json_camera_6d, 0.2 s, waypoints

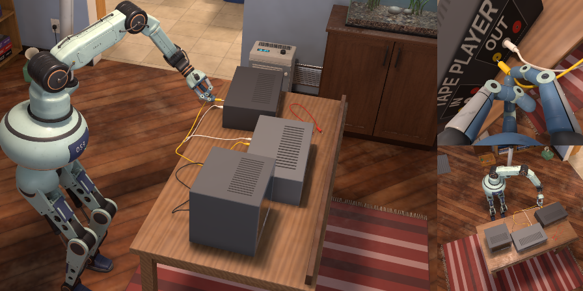R -22 -210 2429, 69 72 8, -67 60 44, 14, tips 0 28 100, 10 3 143, -6 2 142. Base. Camera 1307, 3 -81 -58
{"arm": {"position": [-0.022, -0.210, 2.429], "rotation": [-0.271, 0.357, -0.894, -0.671, 0.595, 0.441], "gripper": 0.014, "thumb": [0.000, 0.028, 0.100], "index": [0.010, 0.003, 0.143], "middle": [-0.006, 0.002, 0.142]}, "base": [0.000, 0.000, 0.000]}

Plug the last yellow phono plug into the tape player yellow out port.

{"arm": {"position": [-0.020, -0.201, 2.434], "rotation": [-0.272, 0.356, -0.894, -0.668, 0.599, 0.442], "gripper": 0.000, "thumb": [0.000, 0.028, 0.100], "index": [0.001, 0.003, 0.139], "middle": [0.004, 0.000, 0.137]}, "base": [0.000, 0.000, 0.000]}
